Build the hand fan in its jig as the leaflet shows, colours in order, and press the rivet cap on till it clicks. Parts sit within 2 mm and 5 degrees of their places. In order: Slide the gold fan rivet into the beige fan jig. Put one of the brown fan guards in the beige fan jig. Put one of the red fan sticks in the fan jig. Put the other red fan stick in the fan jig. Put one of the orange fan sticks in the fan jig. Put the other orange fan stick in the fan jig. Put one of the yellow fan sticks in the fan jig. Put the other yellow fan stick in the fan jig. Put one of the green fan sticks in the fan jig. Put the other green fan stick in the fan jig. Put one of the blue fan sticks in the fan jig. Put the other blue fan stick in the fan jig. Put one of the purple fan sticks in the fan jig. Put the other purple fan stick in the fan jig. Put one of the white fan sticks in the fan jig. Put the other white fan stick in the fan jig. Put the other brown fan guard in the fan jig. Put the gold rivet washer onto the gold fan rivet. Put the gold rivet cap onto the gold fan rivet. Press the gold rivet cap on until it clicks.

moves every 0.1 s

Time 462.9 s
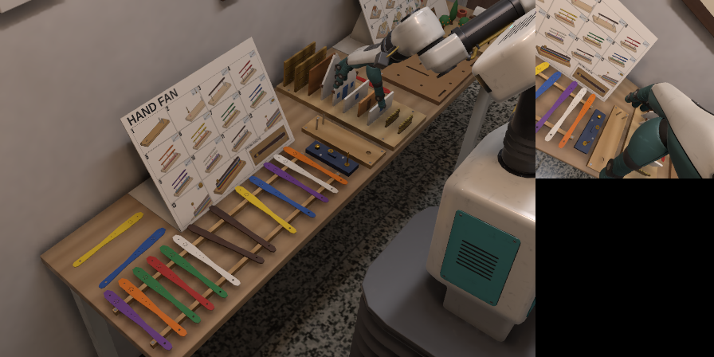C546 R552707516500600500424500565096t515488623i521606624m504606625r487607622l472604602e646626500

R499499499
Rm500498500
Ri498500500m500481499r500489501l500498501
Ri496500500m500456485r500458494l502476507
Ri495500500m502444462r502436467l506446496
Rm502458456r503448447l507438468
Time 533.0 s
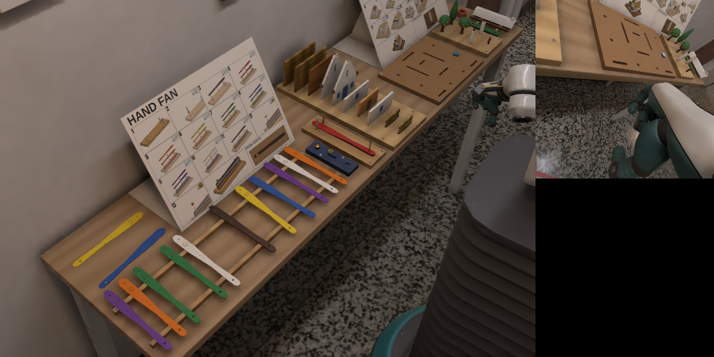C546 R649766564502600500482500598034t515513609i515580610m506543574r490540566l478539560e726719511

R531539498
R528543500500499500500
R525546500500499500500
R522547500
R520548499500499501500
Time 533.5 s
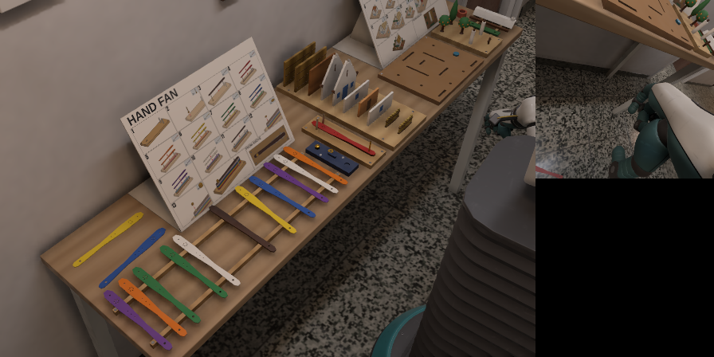C546 R663790564501600500480500598034t515513609i515580610m506543574r490540566l478539560e734712505

R517549498500498501500
R514551496
R510551493500499500500
R506551491500499500500
R503551490
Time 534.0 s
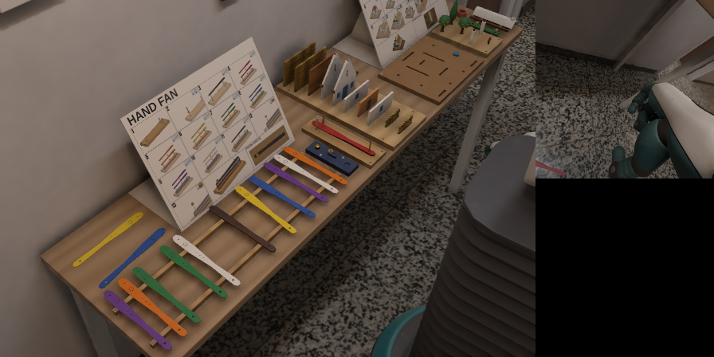C546 R669817561501600500477500597034t515513609i515580610m506543574r490540566l478539560e725726490

R502550490500499500500
R502551489500498500500
R501545490
R501536491
R501526494500500501500
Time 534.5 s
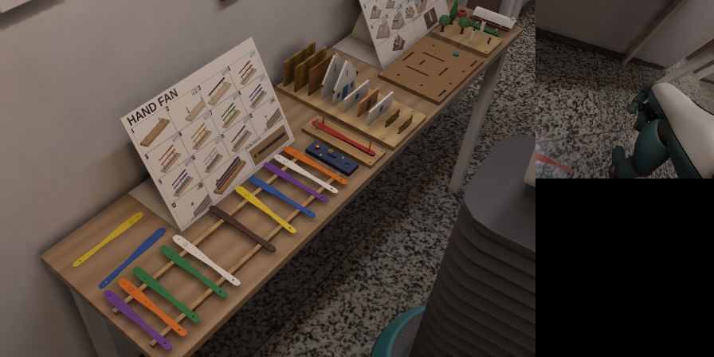C546 R670841556500600500475500597034t515513609i515580610m506543574r490540566l478539560e710736487

R501523494500499501500
R500522495
R500521495500499500500
R500516496500499500500
R500508498
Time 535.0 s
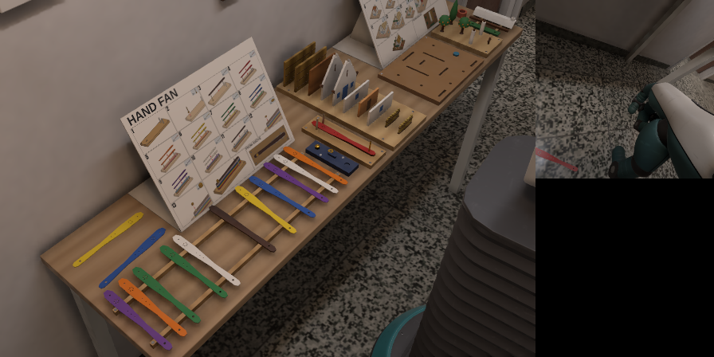C546 R670852553500600500474500596034t515513609i515580610m506543574r490540566l478539560e705739494

hold
hold
hold
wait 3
R498497500
hold
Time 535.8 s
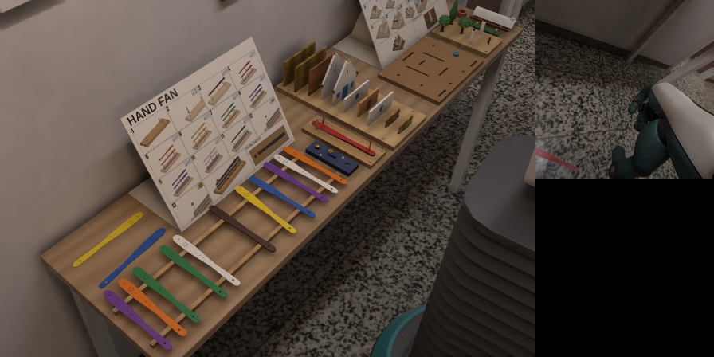C546 R670851553500600500473500596034t515513609i515580610m506543574r490540566l478539560e705739495

R499498500
hold
R499499500
R499501500
R500505499e500507501
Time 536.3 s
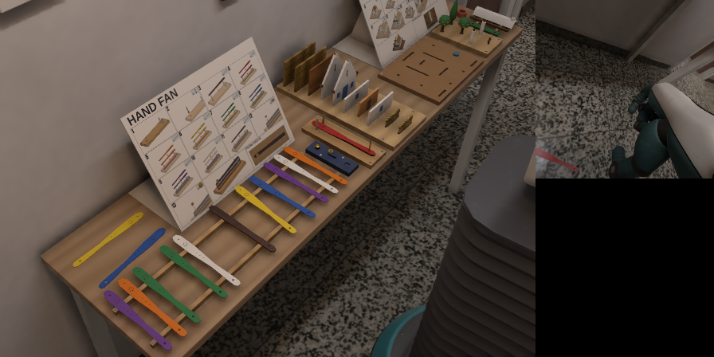C546 R670852553500600500474500596034t515513609i515580610m506543574r490540566l478539560e704739495

R500510499e501512500
R500515499e501517500
R499517501e501519501
R499520500e500521502
R500524499e498522505
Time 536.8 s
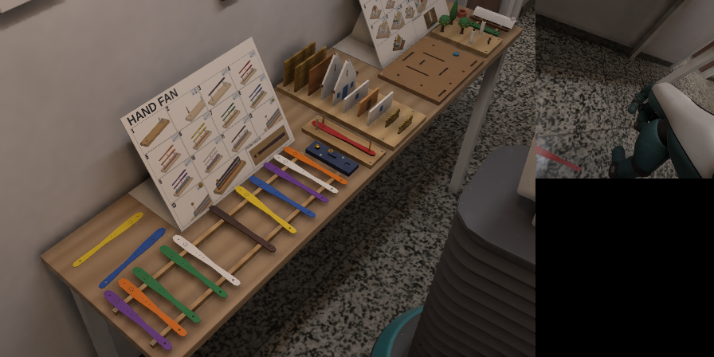C546 R670861553500600500474500596034t515513609i515580610m506543574r490540566l478539560e705748495

R500525500500500499500e496522507
R500523500e497521505
R500519499e500520503
R500518499e501519503
R500520500e499520504
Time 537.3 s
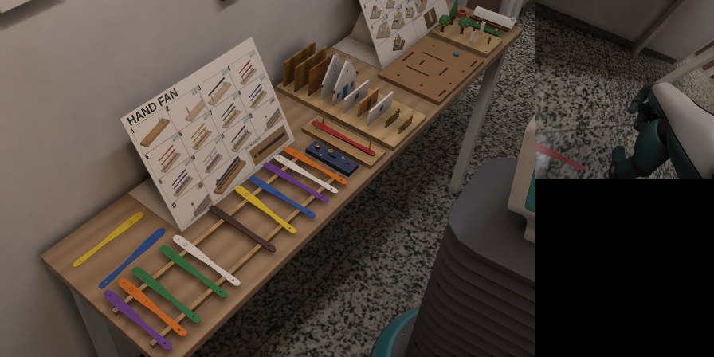C546 R671873553501600500474500596034t515513609i515580610m506543574r490540566l478539560e703759497

R499519500e500520503
R500519500499500500500e500520503
R500519499e501520502
R500518500e501520501
R500519499e500521501
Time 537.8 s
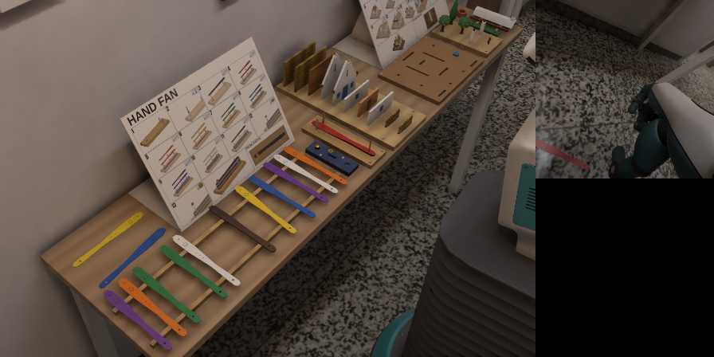C546 R671885553501600499474501596034t515513609i515580610m506543574r490540566l478539560e703769498

R499520499e500521502
R499521500e499522503
R500520500e500521502
R500520499e500522502
R500519499e500521501
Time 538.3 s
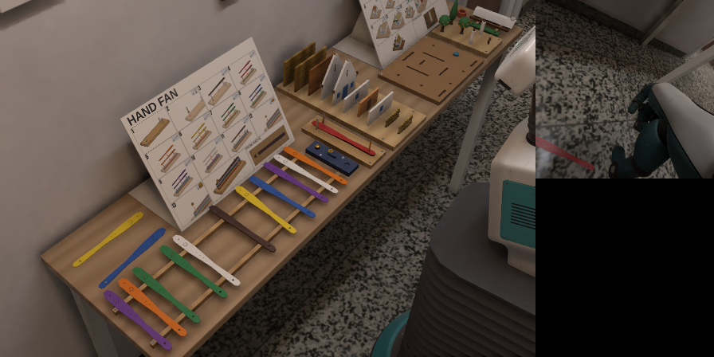C546 R671897552501600499474501596034t515513609i515580610m506543574r490540566l478539560e703780499

R500521499e499522502
R499521500e499522502
R499521500e500523502
R499520500e501522502
R500519500e501521501
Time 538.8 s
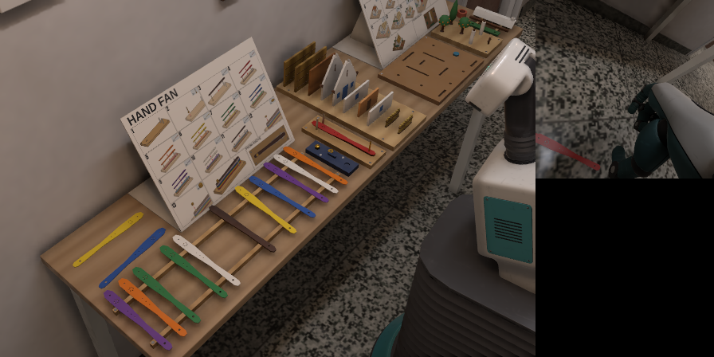C546 R671909552501600499474501596034t515513609i515580610m506543574r490540566l478539560e704792500

R500520500e500521502
R500521500e499522503
R499519500e499521503
R499517500e500520502
R499517500e501520502
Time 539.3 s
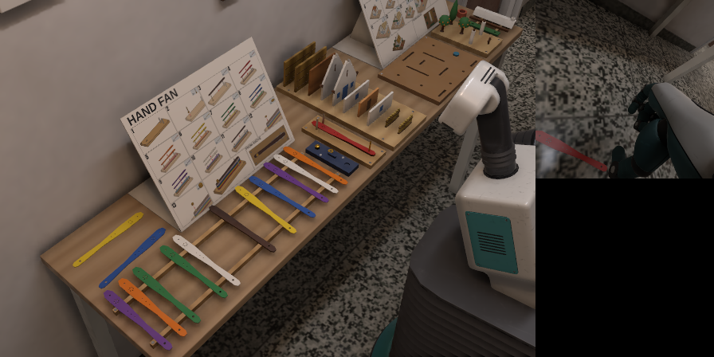C546 R671920552501600499474501596034t515513609i515580610m506543574r490540566l478539560e704803501

R499519500e500521503
R498519500e500521503
R498515501501500500500e502519502
R498511501e504516501
R498507501501500501500e502511502
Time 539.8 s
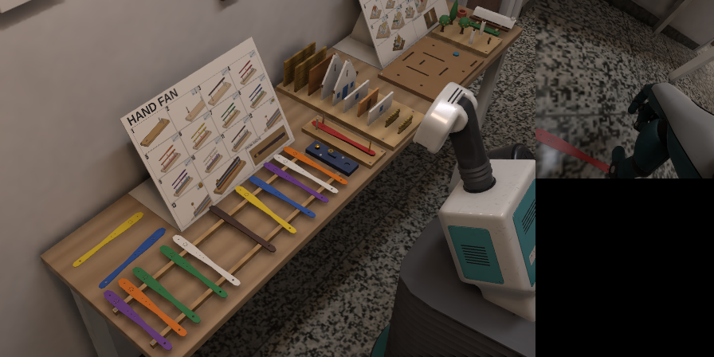C546 R671929553501600499474501596034t515513609i515580610m506543574r490540566l478539560e705813501

R498504501e500506503
R498500501
hold
hold
hold
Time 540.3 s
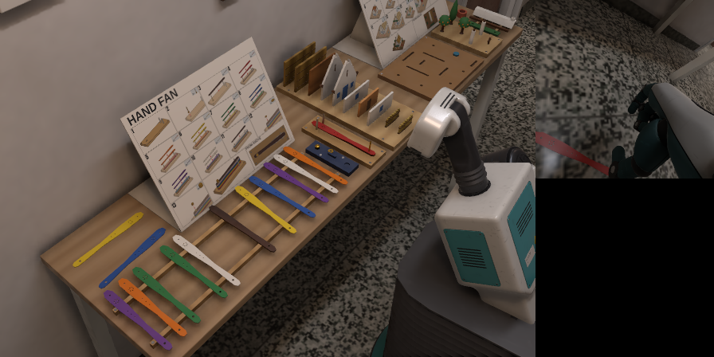C546 R670930554500600500473500596034t515513609i515580610m506543574r490540566l478539560e705814502

B498499501
B491497507
B480492516
B467487526
B457482534
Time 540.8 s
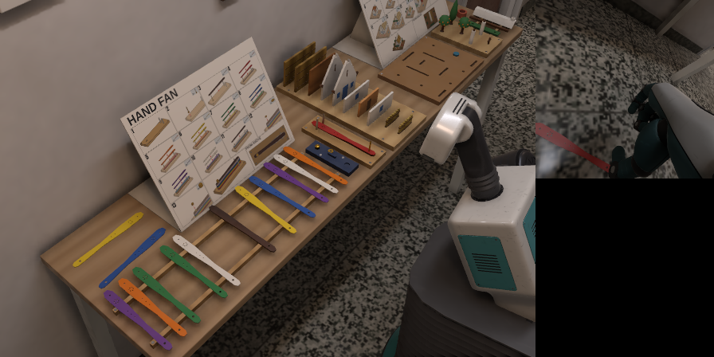C546 R674930552500600500468500595034t515513609i515580610m506543574r490540566l478539560e710814502

B449479540
B444476544
B441475547
B442475546
B445476544
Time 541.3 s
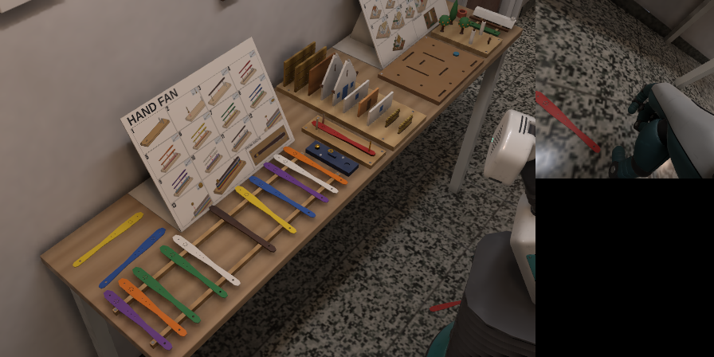C546 R689930549500600500453500588034t515513609i515580610m506543574r490540566l478539560e732814506

B451479540
B458482534
B468487525
B480492516
B491497507
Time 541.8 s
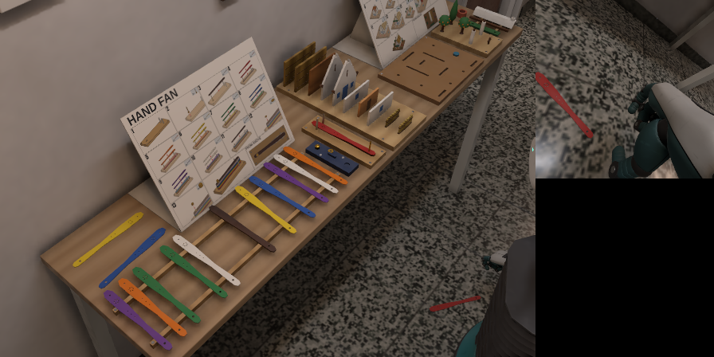C546 R697930548500600500444500583034t515513609i515580610m506543574r490540566l478539560e746814510

hold
hold
R500498500
hold
hold
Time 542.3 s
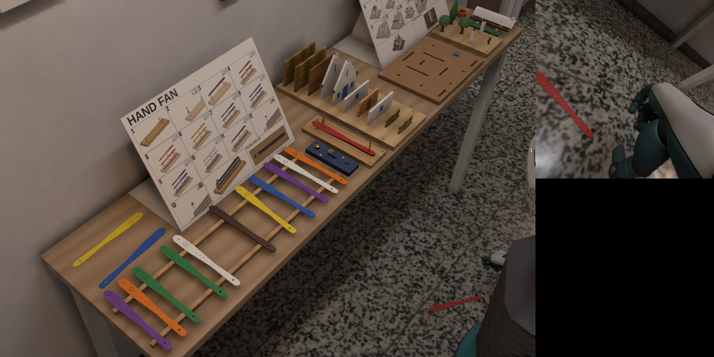C546 R697930548500600500445500583034t515513609i515580610m506543574r490540566l478539560e746814510

hold
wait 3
R500499501
R499499501499501499500
R499499502
R499499501499501499500
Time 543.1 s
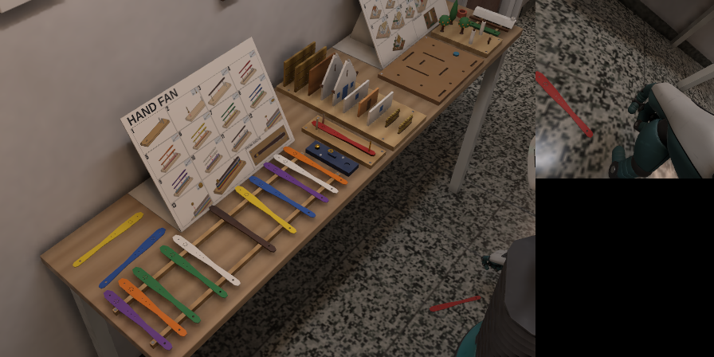C546 R697930549501600499445501584034t515513609i515580610m506543574r490540566l478539560e746814510

R500499502499500499500
R499499502498500499500
R499500503498501499500
R499500503498501499500
R499500502498501499500
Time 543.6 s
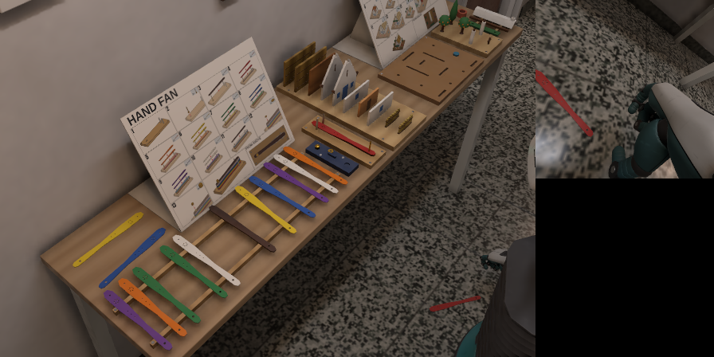C546 R697931550503600495446506584034t515513609i515580610m506543574r490540566l478539560e745815511

R498500503497501499500
R498500502497501499500
R498500502497500499500
R498500502497500499500
R497500502496500500500
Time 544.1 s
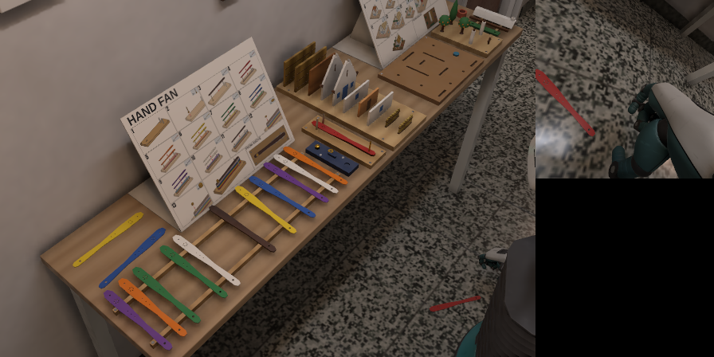C546 R696932551504599489447512584034t515513609i515580610m506543574r490540566l478539560e744817510

R497501501496500501500
R496501502496500501500
R496501502496500502500e495505498
R495500501496499502500e495505497
R495500500496499503500e495505498
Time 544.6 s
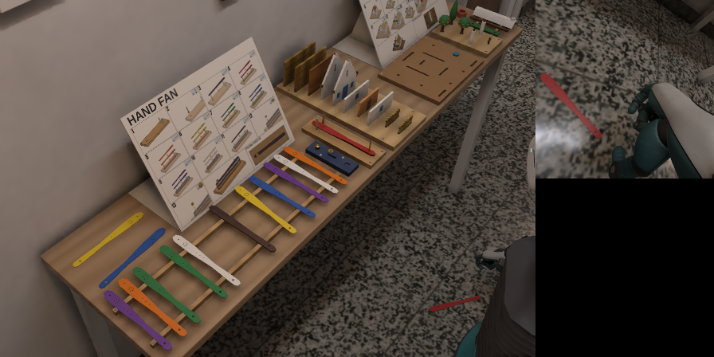C546 R693933552501598481446516582034t515513609i515580610m506543574r490540566l478539560e742819510

R494500502497499504500e495504499
R495501501497499504500e494505499
R493501501497499505500e494505499
R493500501498499506500e494505499
R493501501499499506500e495505498
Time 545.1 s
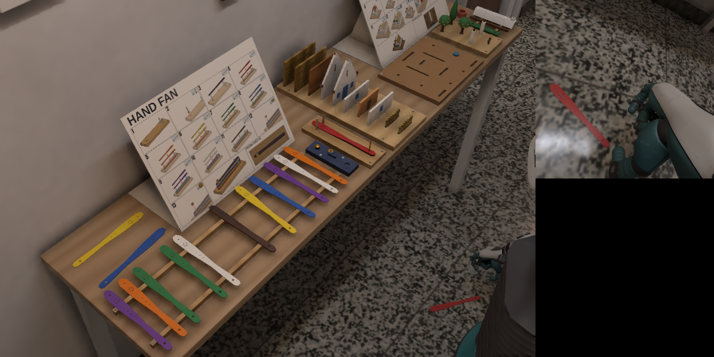C546 R689934553493597476443516580034t515513609i515580610m506543574r490540566l478539560e739821510

R492500502500499507500e494505498
R493500501500500507500e494505498
R493500501501500507500e494505499
R493501502502501507500e494505499
R492501504503501507500e494505500
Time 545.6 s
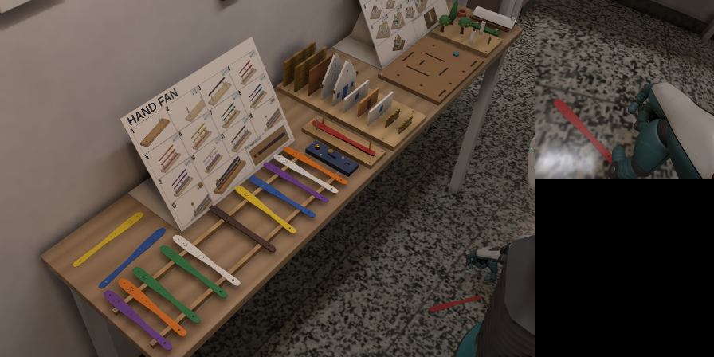C546 R685935554482595476441509580034t515513609i515580610m506543574r490540566l478539560e736823509

R493501504504501506500e494505500
R494501504504502505500e493505500
R492500505505503506500e493505500
R495501505506503505500e493505500
R495503505506504503500e493505501
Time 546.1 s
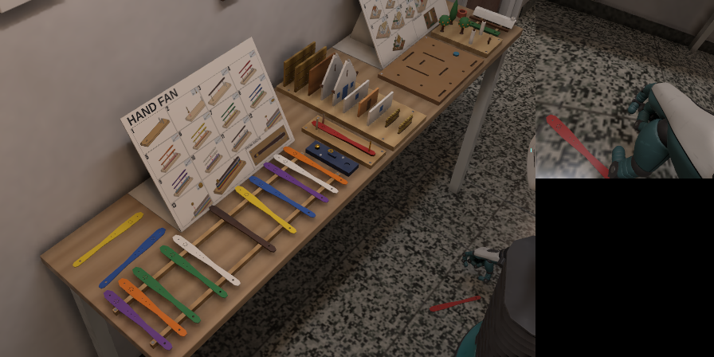C546 R681937557470594486445495583034t515513609i515580610m506543574r490540566l478539560e733825509

R495503505506504502500e492504501
R496503505506505501500e492505501
R498504505506506501500e492505501
R498504505506506500500
R500505503506506498500
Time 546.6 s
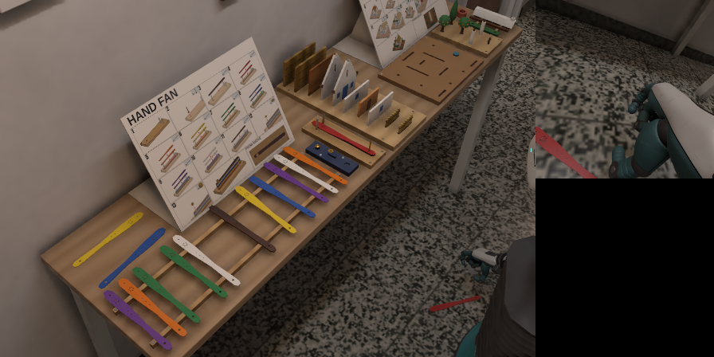C546 R680940560468595499453485587034t515513609i515580610m506543574r490540566l478539560e729828509

R498505503506506497500
R499505502505506496500
R500506500503506495500
R500506499502506495500
R500506498502506495500
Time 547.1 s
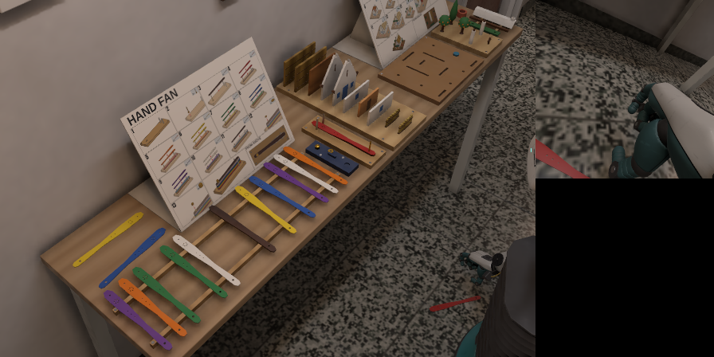C546 R679944561476597509462482591034t515513609i515580610m506543574r490540566l478539560e726829510

R501507496501505494500
R500506496500505493500
R499506495499505493500
R499506494499504493500
R498506492498504494500
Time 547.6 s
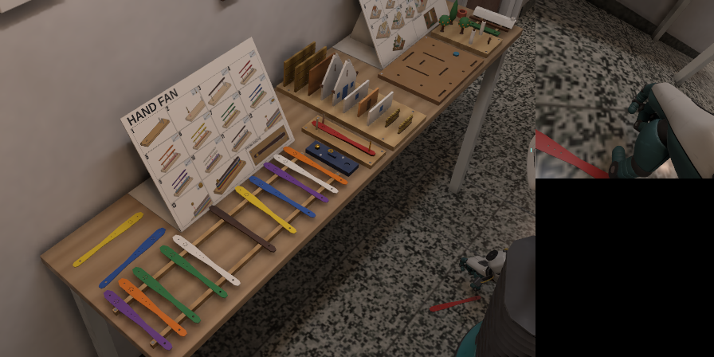C546 R680948558488599510468487594034t515513609i515580610m506543574r490540566l478539560e722831511

R498505492497503494500
R498504491496503494500
R498504492496503494500
R497503492496502494500
R497503491496501495500
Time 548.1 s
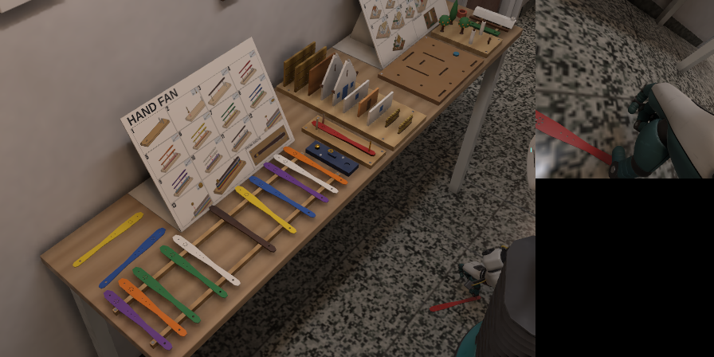C546 R679951554498600504472495596034t515513609i515580610m506543574r490540566l478539560e720832512

R497502491496501495500
R497502491496501496500
R497501492496501497500
R497501493496501497500
R497500494497500497500
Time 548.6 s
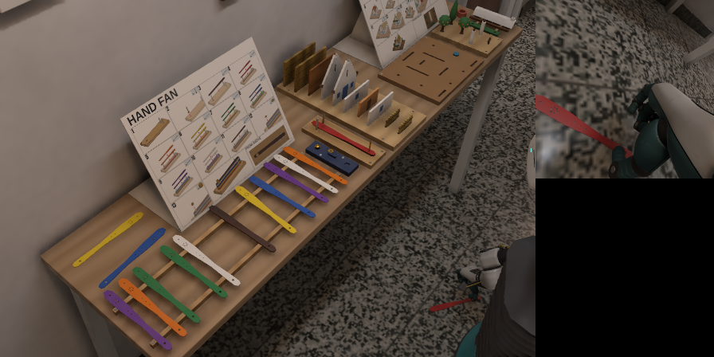C546 R677953549506600496474505596034t515513609i515580610m506543574r490540566l478539560e718832512

R497500494497500498500
R498500494497500498500
R498499496498500498500
R498499497498500499500
hold
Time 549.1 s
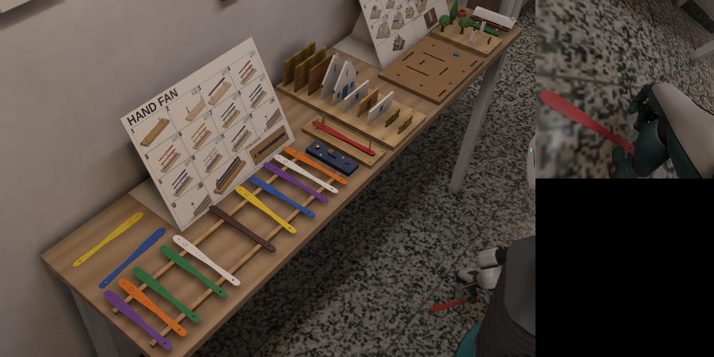C546 R676954547509599492474510596034t515513609i515580610m506543574r490540566l478539560e717833512

R500498499
R500498499
hold
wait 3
R501499500
hold
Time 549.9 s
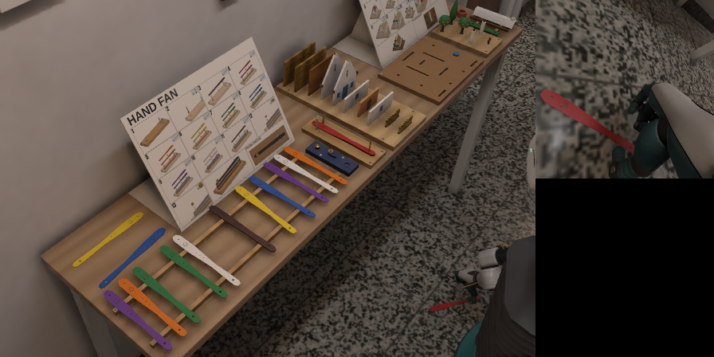C546 R676954547509599492474510596034t515513609i515580610m506543574r490540566l478539560e717833512

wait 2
Rt500500501i500501502
Rt501496507i499506508
Rt502489512i499515513
Rt500480513i500519512
Rt498481507i501514506
Rt500486502i501510500
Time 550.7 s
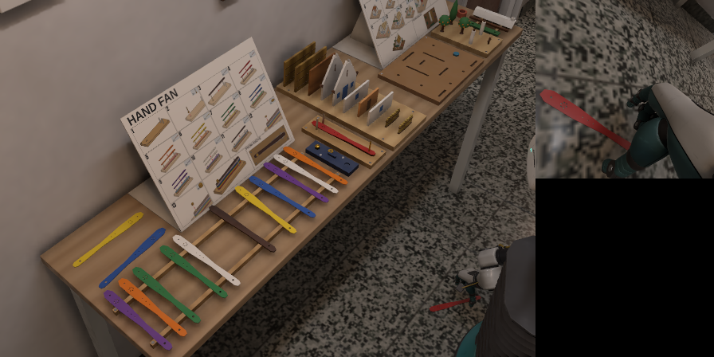C546 R676954547509599492474510596063t516495624i514602625m506543574r490540566l478539560e717833512

Rt500494500i501504499
Rt500497500
hold
hold
R498499499501500500500t500510501i500490501
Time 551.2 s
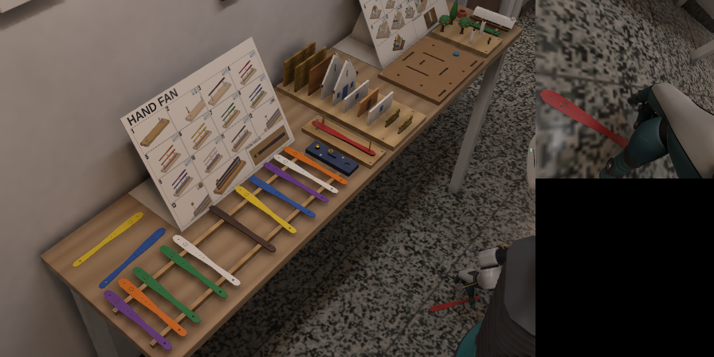C546 R676954547509599492474510596071t515488623i515605624m506543574r490540566l478539560e717833512

R496500499502500500500t500513501i500489501
R494501498502500500500t500514501i500487501
R494501498502500500500i500487500
R495502498502500501500i500486500
R496503498503500501500t500502498i500488500
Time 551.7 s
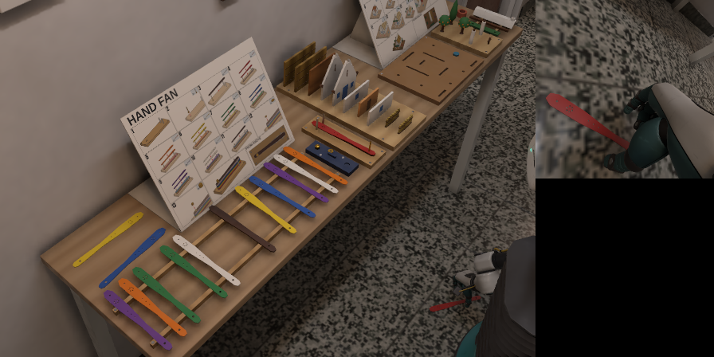C546 R674955546508600496474507596044t515504625i515583625m506543574r490540566l478539560e714834511

R496504498t500509499i500487500
R494504498503500500500t500511500i500488500
R495505499503500500500t500512500i500488500
R495505498502500501500t500511500i500496500
R496506498502500501500t500510500i500496500
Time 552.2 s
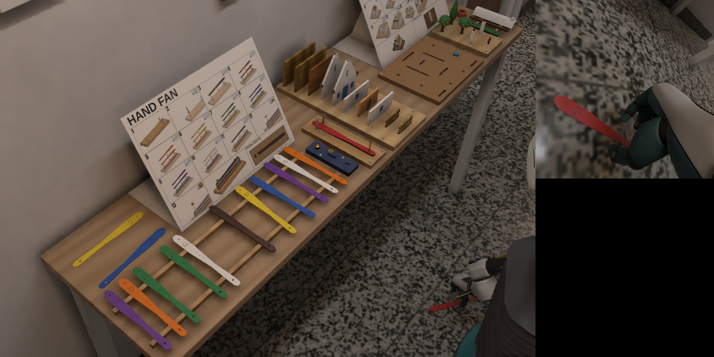C546 R671959545508600500474502596022t515519624i516568625m506543574r490540566l478539560e707836508

R495507499503500501500t500510500i500497500
R495507499503500500500t500500499
R495506498502500500500t500505499i500490498m500500499r500500498l501501498
R497503499t500501500i500499500m500500501r501500500l501500500
Rt500508499i500494498m500500499r500500499l500500499
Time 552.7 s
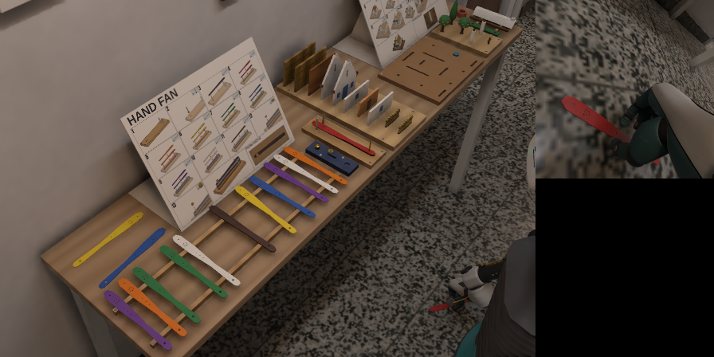C546 R669963545507600503474499596012t515526624i516562625m506543574r490540565l479539559e698838507

R500498499t500502501i500504501m500500501r500500501l500500501
Rt500503500i500498500m500501500
R500498500t500499501i499504501m500500501
R500502501
R499505501
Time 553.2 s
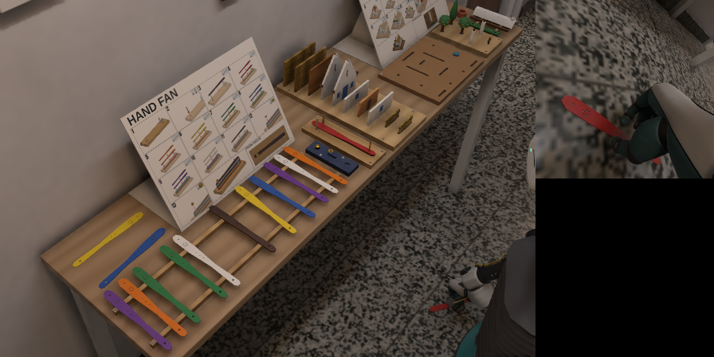C546 R669964545507600503474499596011t515528624i515564625m506543575r490540566l479539560e696838507

R499505500
R500503500
hold
Rt502503500
R501499499500500500500i500503501e504501499
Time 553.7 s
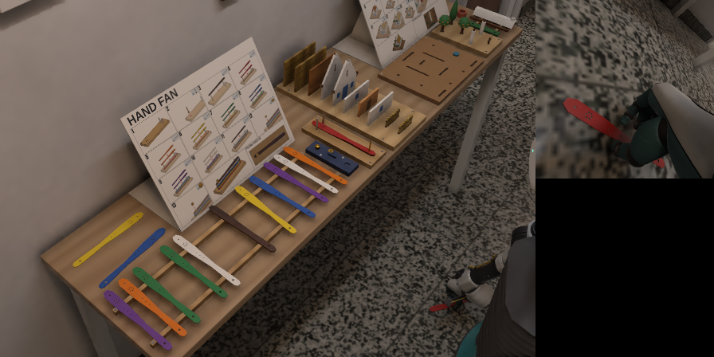C546 R668965546507600501474500597014t513524624i515563625m506543575r490540566l479539560e686838509

R500499499t503505500i500504501
Rt503506500i499505501
Rt503507500i499506502
Rt504508500i499507502
R501498498t504509500i499508502
Ri499509502
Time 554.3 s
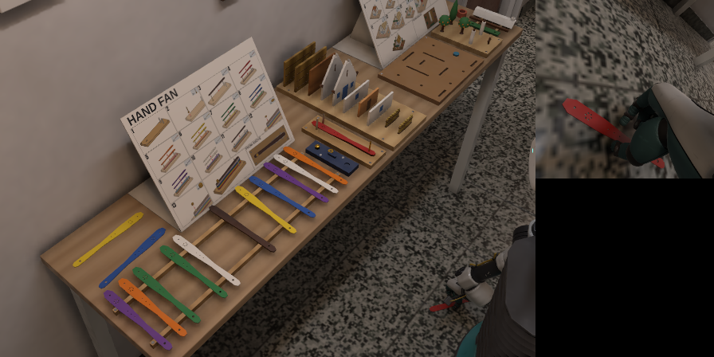C546 R668964546507600500474502597014t513524625i515562625m506543575r490540566l479539560e688838510

R501497498t505510499i499509502
R501496499i499509501
R501495499t505509498i499509501
Rt501502499i499509501
R501495499t498496500i500502500
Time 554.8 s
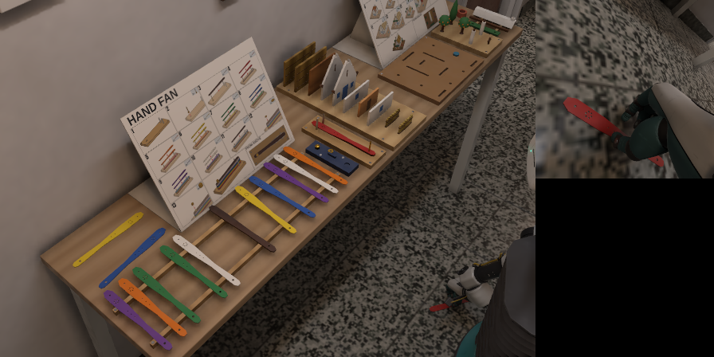C546 R668964546507600502474500596008t518534624i515572626m506543575r490540566l479539560e693838508

R503496498501500500500t497494501i500495500
R504498497502500501500t497494501i500494499
hold
R501499499
R500499500i500499500
